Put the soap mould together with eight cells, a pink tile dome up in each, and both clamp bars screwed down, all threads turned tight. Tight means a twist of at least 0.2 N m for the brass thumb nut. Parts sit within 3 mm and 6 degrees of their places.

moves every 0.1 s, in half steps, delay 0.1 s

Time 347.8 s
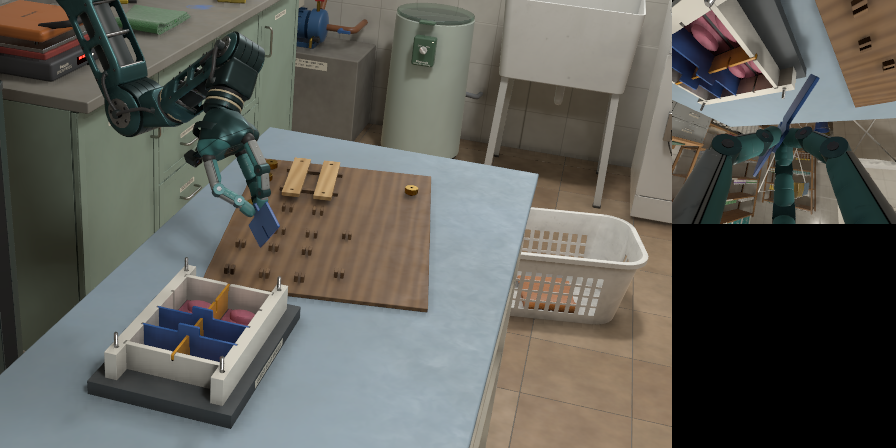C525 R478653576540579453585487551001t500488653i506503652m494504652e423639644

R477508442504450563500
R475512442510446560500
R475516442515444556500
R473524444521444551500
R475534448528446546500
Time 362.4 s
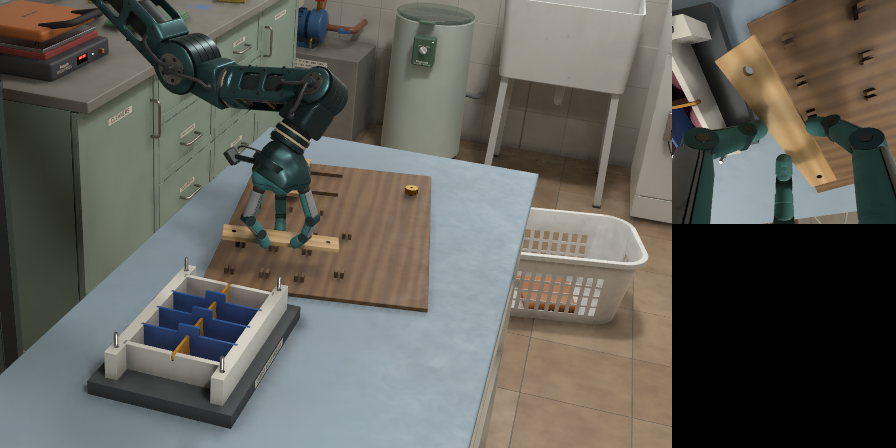C525 R487670586504600501585496552043t500472651i529517652m477513651e444615631

R426504423498536502500
R439508441500528500500
R460510464500518500500
R484506486
R498502498t500506499i487492496m507496498
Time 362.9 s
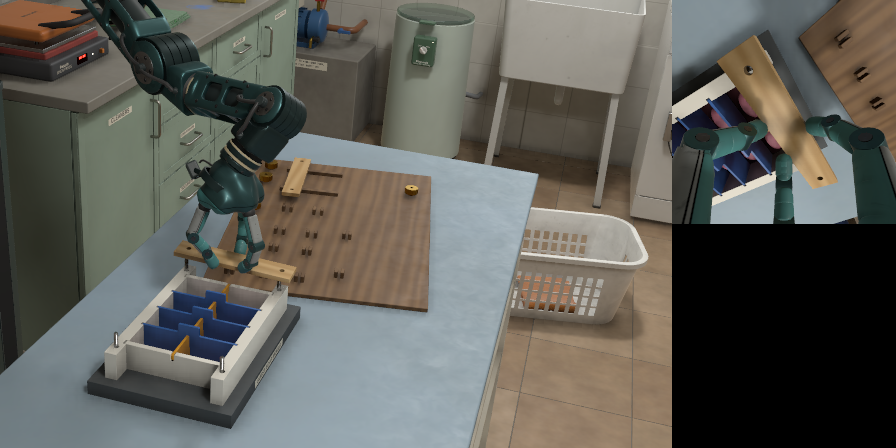C525 R470672568504600499597496526041t500473651i528516652m477513651e438612619

Rt500504499
hold
Rm507496497
hold
R500500498506500499500
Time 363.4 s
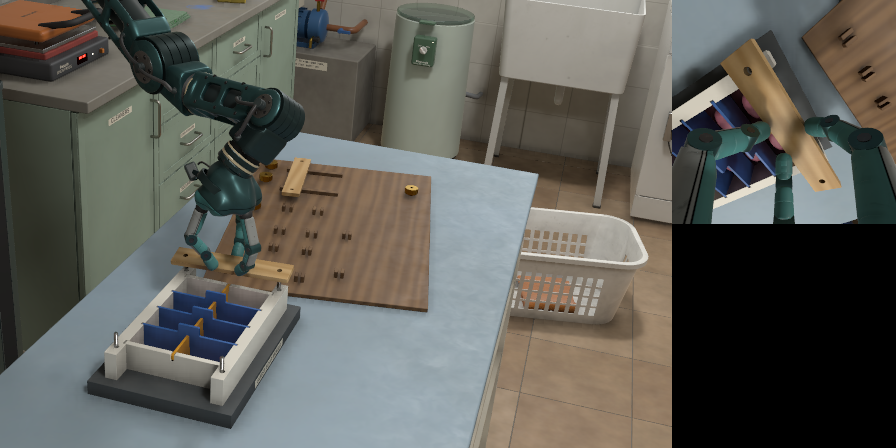C525 R470672568504600499597497525039t500475650i528516652m478513651e438611619

R499502494519502494500
R499502494523504493500
R498504498515502496500
R500504500
R500504500
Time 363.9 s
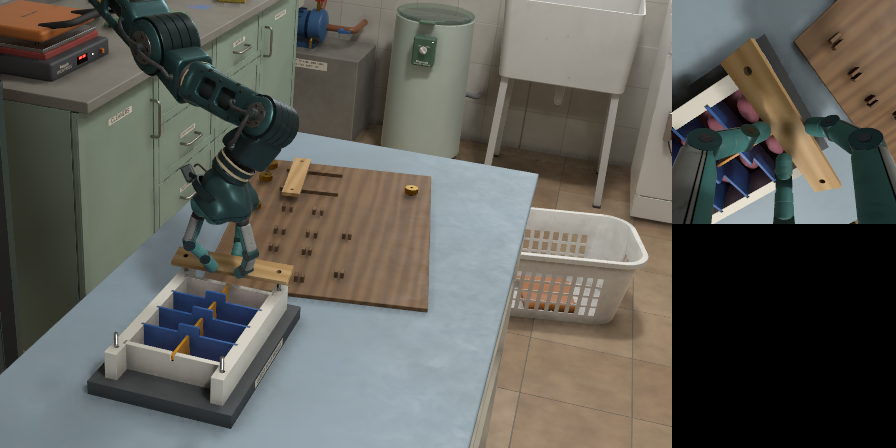C525 R470673568507599511597491523039t500475650i528516652m478513651e439601612

R500502500
hold
R500502500
R500502500
hold
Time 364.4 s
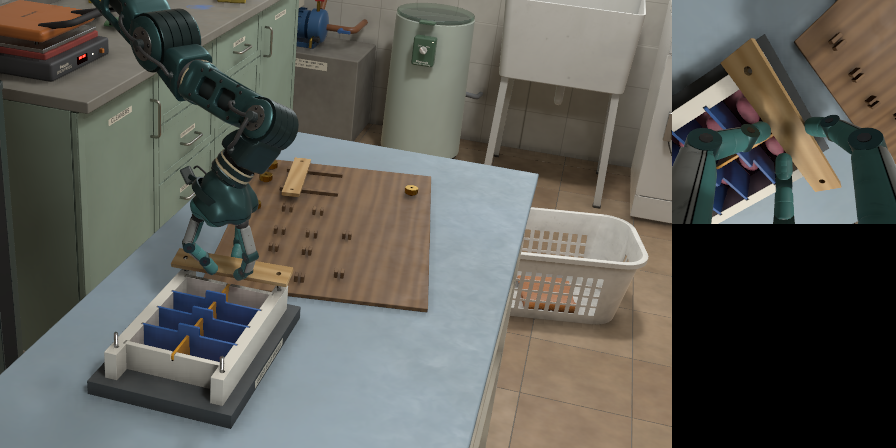C525 R470674568507599511597491523039t500476650i528516652m478513651e439600612

hold
R500512500496500501500
R502524500494500501500
R502524500494500501500
R500522500
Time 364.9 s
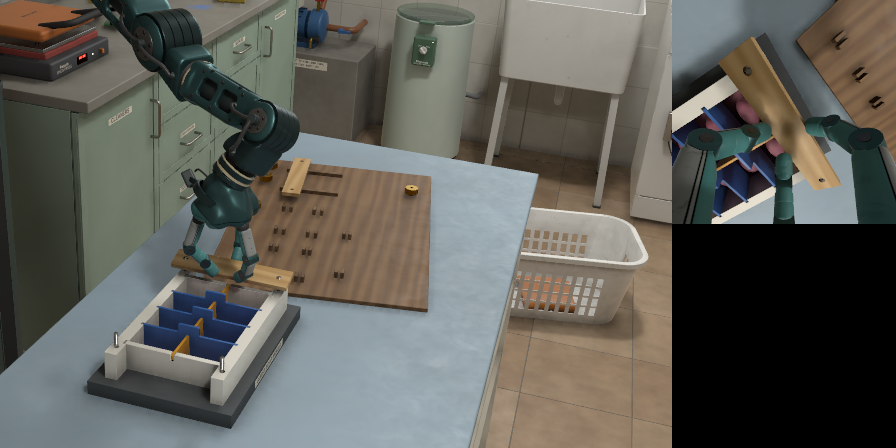C525 R470675568506599508597492523038t500477649i529517652m479512650e440599613

R500524500498500500500
R500528500
hold
hold
hold
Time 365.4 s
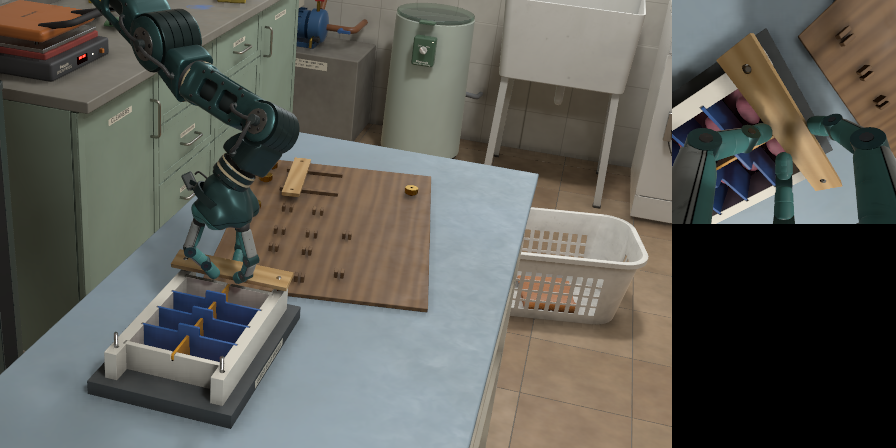C525 R470676567507600506597492523037t500477649i531518653m480511649e440601613

R500518502500500500500t500499501i486492496m502499500
R500510502t500493502i493496498m496502502
R500506500t500487503i500500499m489506503
R500500500t500485503i503501500m487508503
Rt500487502m486508502
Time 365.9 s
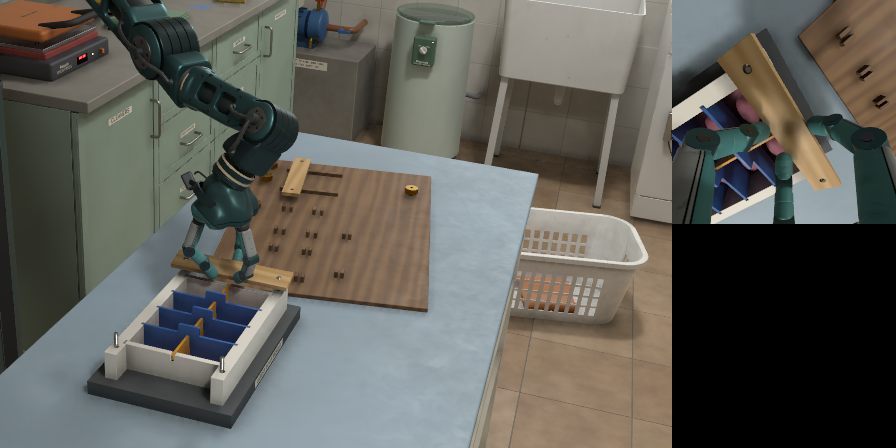C525 R470676568507600506597492523047t500469651i531518652m475514651e438605614

Rt500495501m493504501
R498498502m498501500
hold
hold
R500500500500500502500
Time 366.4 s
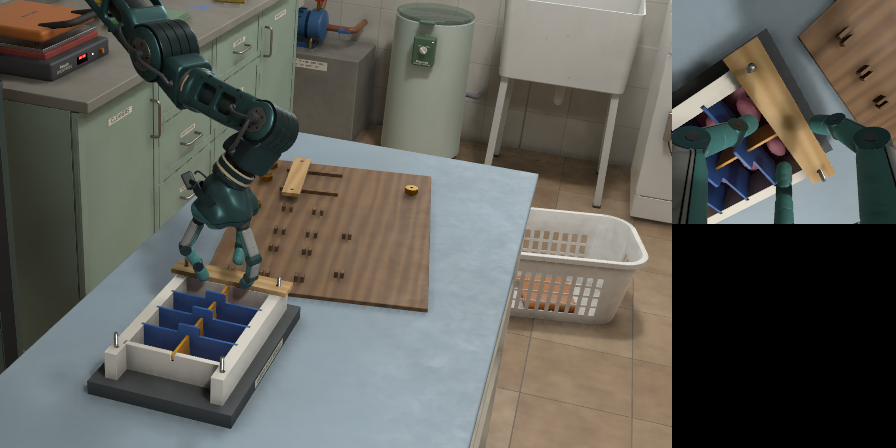C525 R470676567507600506597492523061t500461653i533519653m466519652e438605615

R500500500
hold
hold
R500480500
R500464500
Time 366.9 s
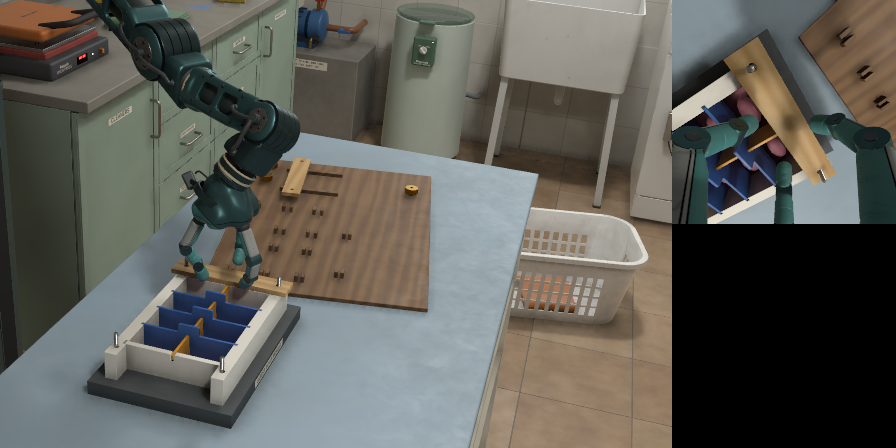C525 R470675568506600506597493523061t500461653i533519653m467519652e438605615

R500472500
R500490502
hold
R500500500
R504498503
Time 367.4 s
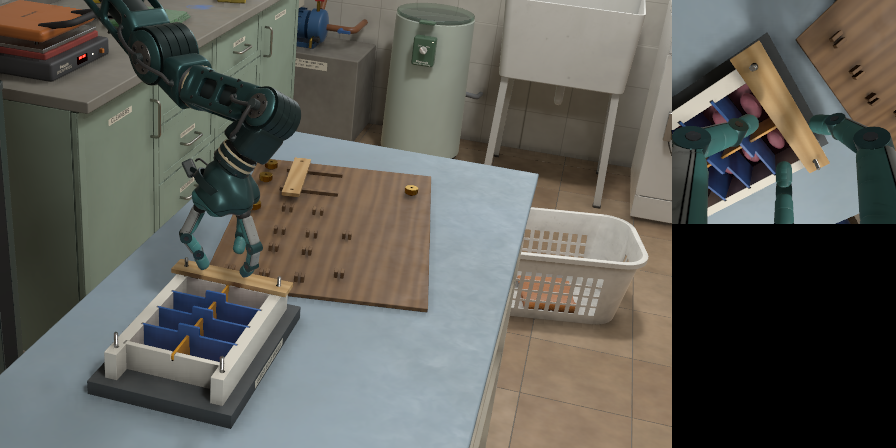C525 R470671568506600506597493523061t500461653i533519653m467519652e438606615

R518490515500492500500
R538482533498482500500
R559482558498470500500
R572486578498462500500
R577490589498456500500
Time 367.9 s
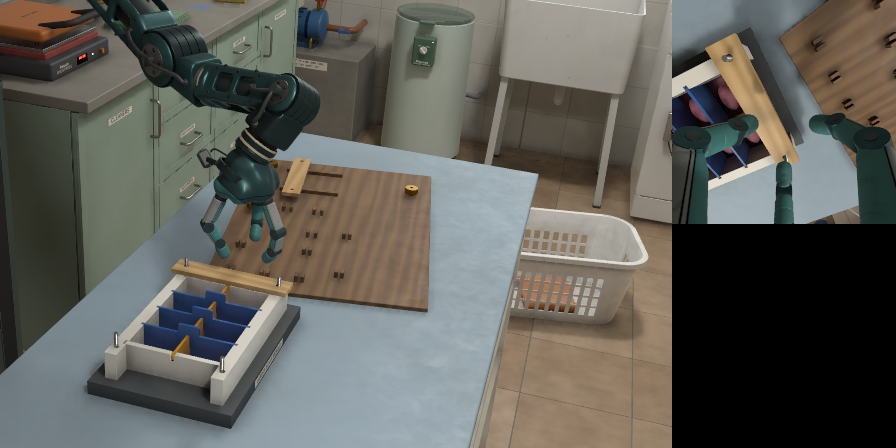C525 R481667578505600506591493541061t500461653i533519653m467519652e443610623

R574494593498456500500
R570496596500458500500
R565498600500458498500
R561500601500456498500
R557500604498456498500
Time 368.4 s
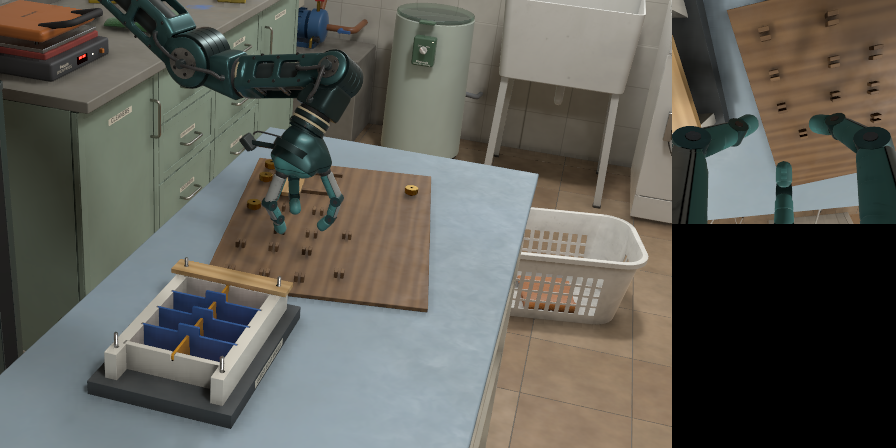C525 R499666603503600507568493573061t500461653i533519653m467519652e450614640

R550498608498458500500
R546500609498458500500
R542500611500456498500
R535500612500456498500
R529500613500456498500
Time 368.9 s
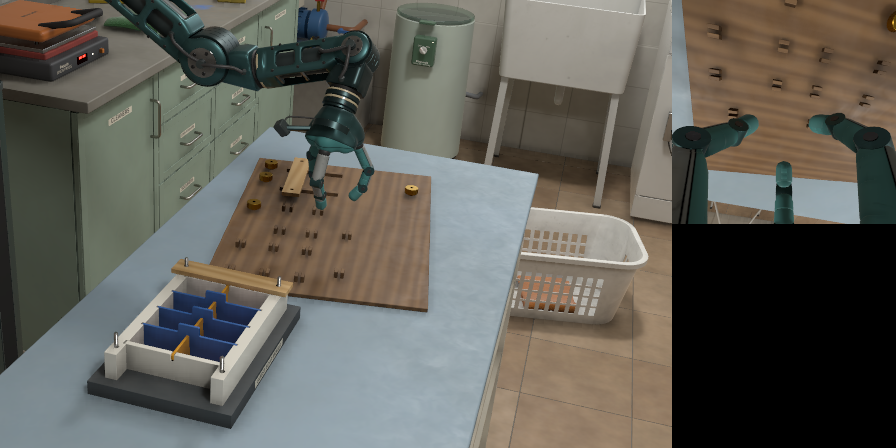C525 R510666632501600506535494594061t500461653i533519653m467519652e452618657

R525500614498458498500
R519500616498458500500
R517500617500456500500
R509500616500456498500
R502502617500456498500
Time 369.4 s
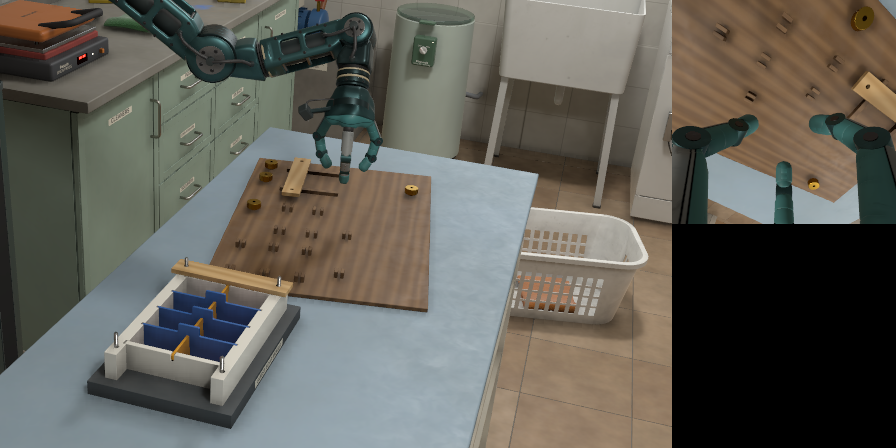C525 R515666659500600505500495600061t500461653i533519653m467519652e451621670

R498500619500456498500
R492500618500458500500
R486500617500458500500
R482500617500456498500
R476500616500456498500
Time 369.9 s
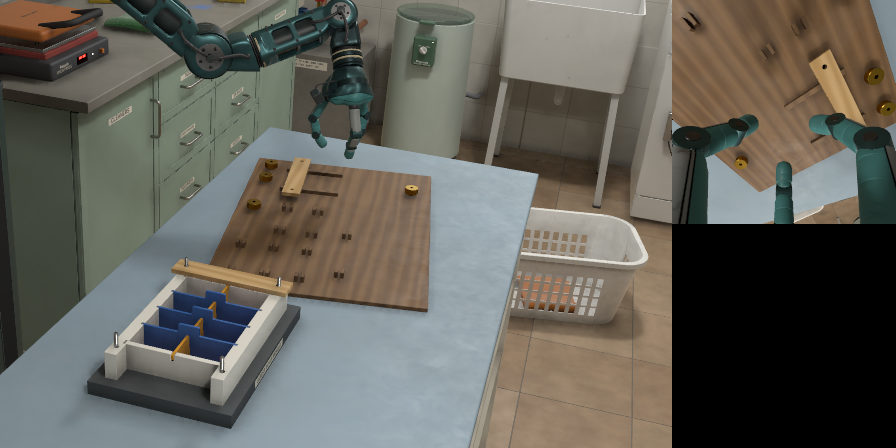C525 R513666689499600504462496593061t500461653i533519653m467519652e446624685

R470500615500456498500
R465500612500456500500
R459500611500456500500
R453500607500456500500
R449502606500456500500
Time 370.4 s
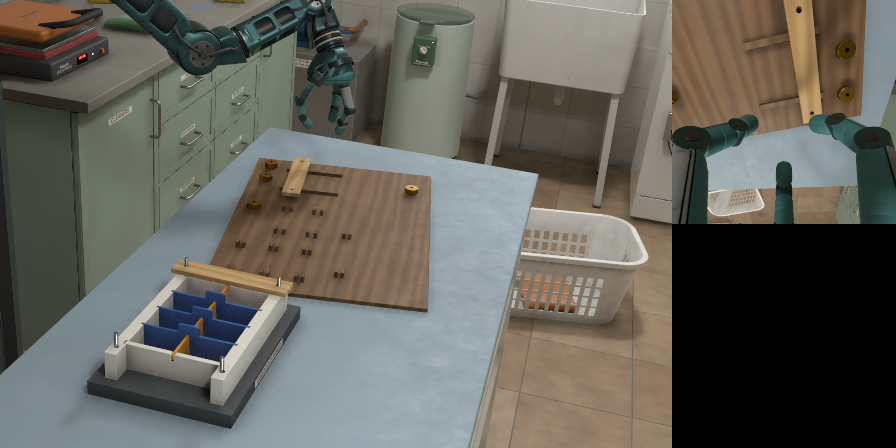C525 R503666721498600502426497568061t500461653i533519653m467519652e437627700

R446500604500456498500
R440500601500456498500
R434500598500456500500
R431500596500456500500
R427500591502456500500
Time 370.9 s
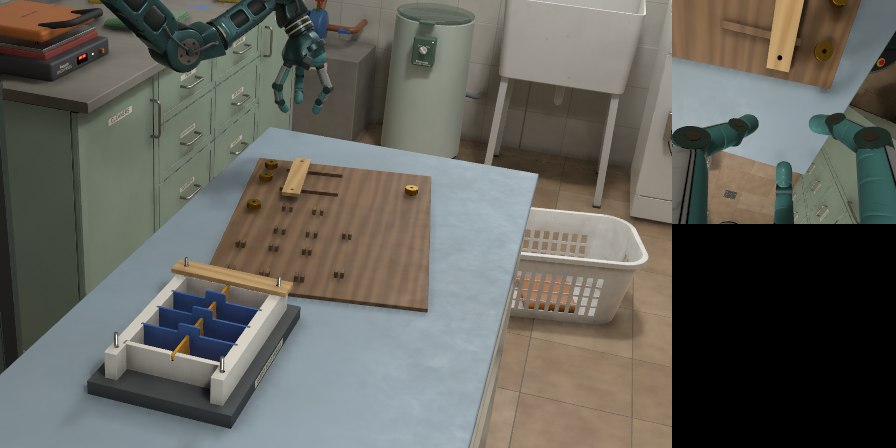C525 R489666745499600501407498538061t500461653i533519653m467519652e429629708

R422500588502456500500
R416502582500456500500
R415502579500456498500
R411504575500456500500
R408504572500456500500
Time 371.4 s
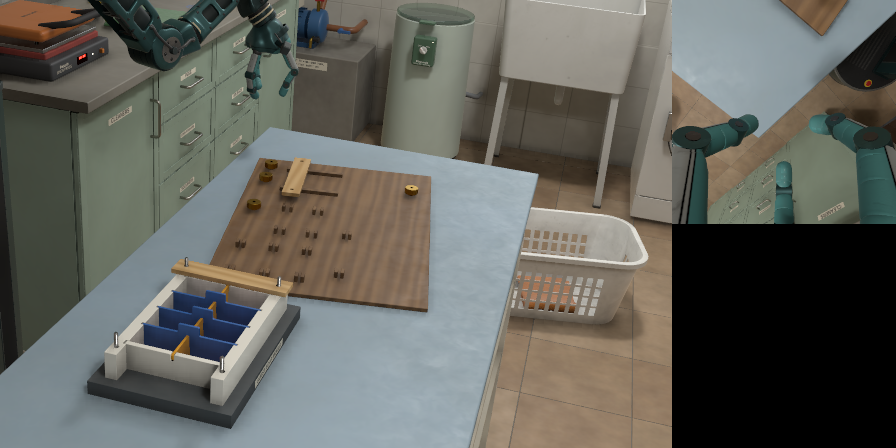C525 R466667769499600500400499494061t500461653i533519653m467519652e415632716

R402508566500456500500
R401512561500456500500
R400518555502456500500
R398524551502456500500
R399536545500458500500
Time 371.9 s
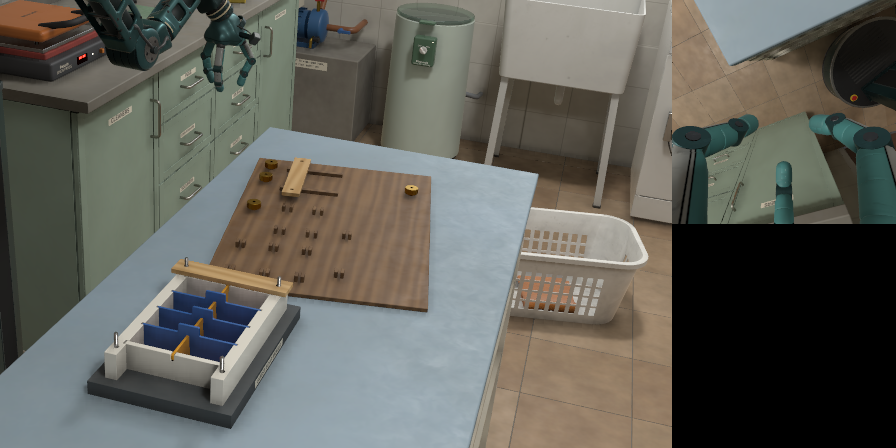C525 R443670783500600500409500460061t500461653i533519653m467519652e405634718

R408548538500462500500
R434558525500474500500
R462558511502486500500
R485536504
R498514500502498502500
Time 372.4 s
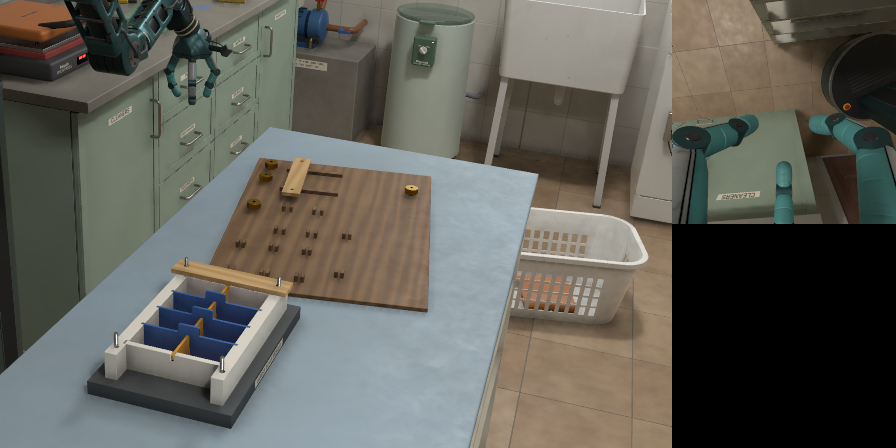C525 R425683790501600499421500439061t500461653i533519653m467519652e396637717

hold
hold
hold
hold
B500500498
B499500491
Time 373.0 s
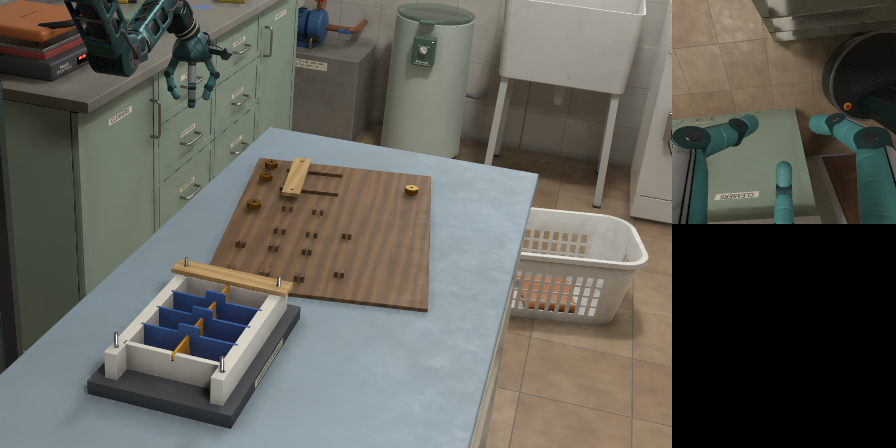C525 R425683790500600500421500438061t500461653i533519653m467519652e396638716

B498500479
R500500498 B497500467
B497500457
B496500448
R502500498 B495500439
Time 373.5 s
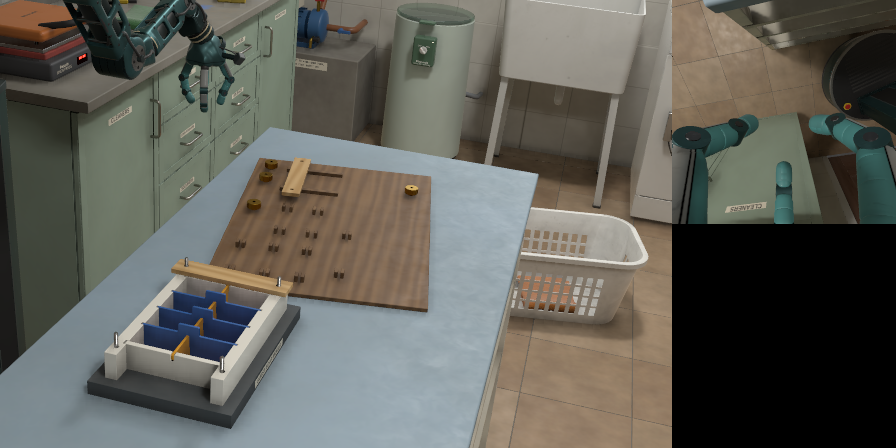C525 R438683782500600500414500448061t500461653i533519653m467519652e400638712

B494500431
B494500425
B493500421
R502498500500502500500 B493501418
B493501416
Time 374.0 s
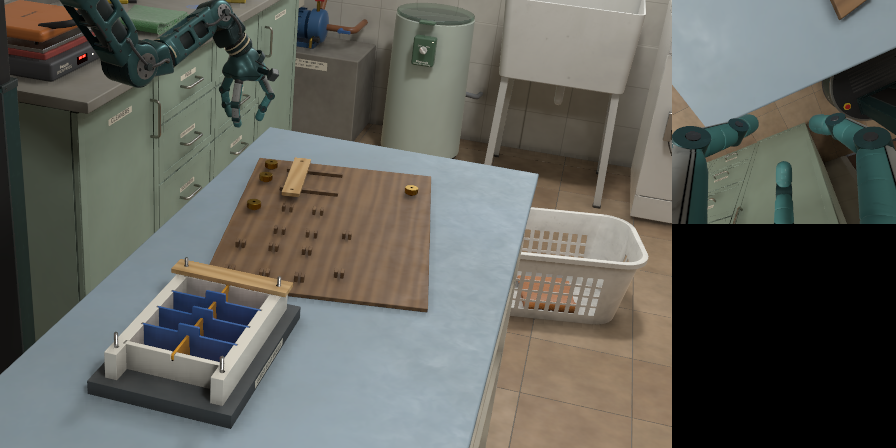C525 R463683758500600500404500473061t500461653i533519653m467519652e408638701

B493501415
B493501417
B493500421
B493500426
R498500501 B494500432
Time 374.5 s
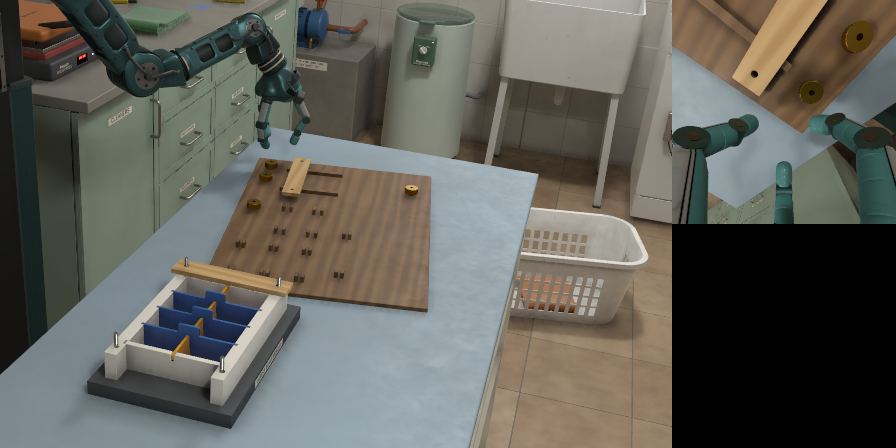C525 R481683726500600500400500503061t500461653i533519653m467519652e412637688

B495500438
B496500447
B496500456
B497500467
R498500501 B498500478
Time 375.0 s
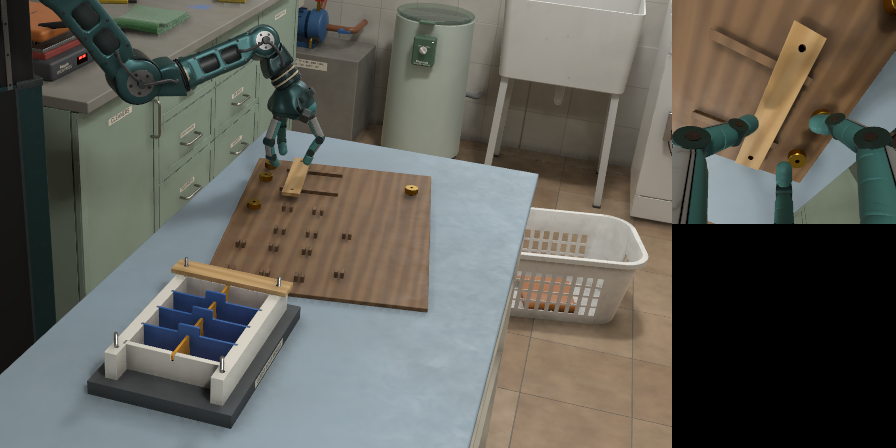C525 R488683705500600500402500520061t500461653i533519653m467519652e413638680

B499500489
R500500503500498500500
hold
hold
R500500500
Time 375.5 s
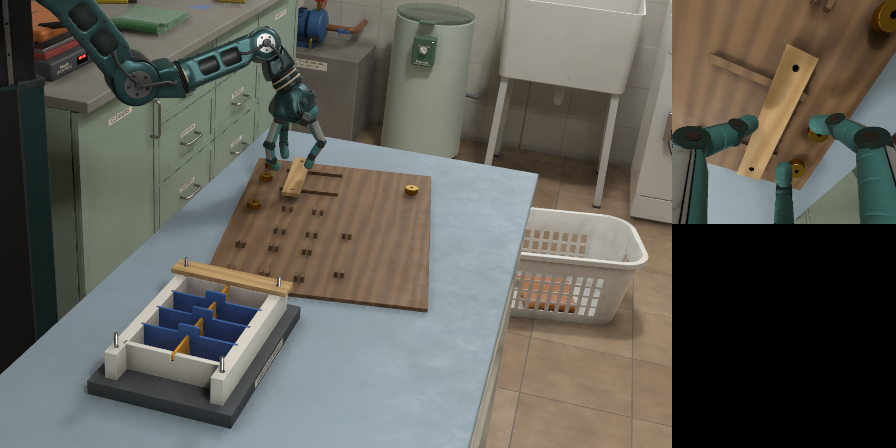C525 R488683702500600500402500522061t500461653i533519653m467519652e412638678

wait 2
B502500502
B509500514
B520501531
R501502499 B528501544
R504502499 B528501543
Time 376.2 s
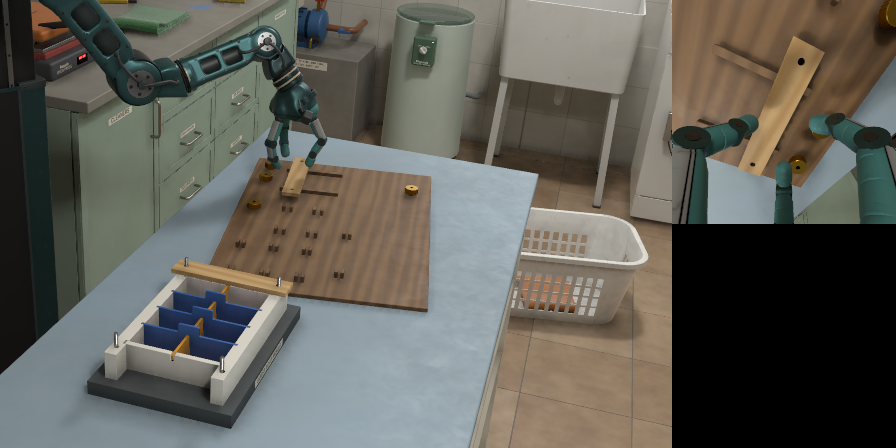C525 R489683705500600500402500518061t500461653i533519653m467519652e415638677

B520501530
hold
R494498502
hold
hold
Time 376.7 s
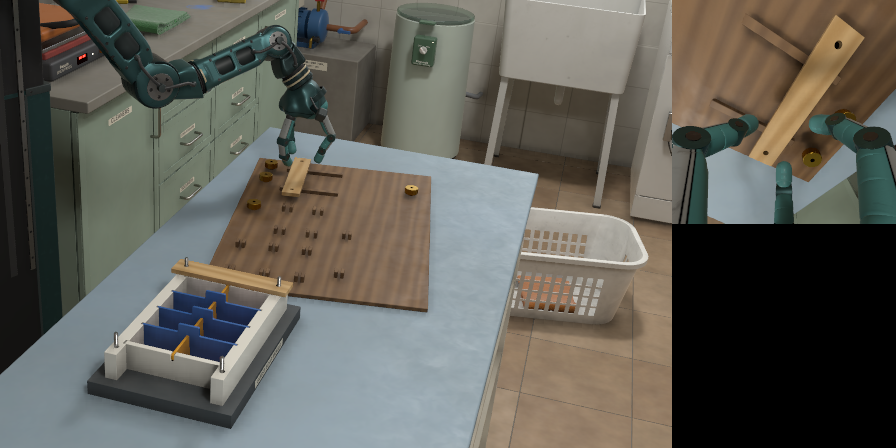C525 R492683711500600500400500509061t500461653i533519653m467519652e420638677

hold
hold
hold
hold
hold
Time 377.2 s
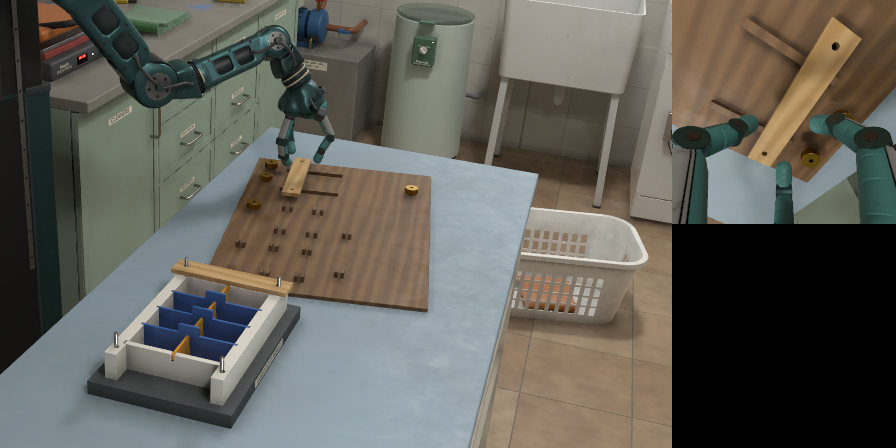C525 R492683710500600500400500509061t500461653i533519653m467519652e420638677

R493488487
R492484471
R489494464
R488508469
R492510481
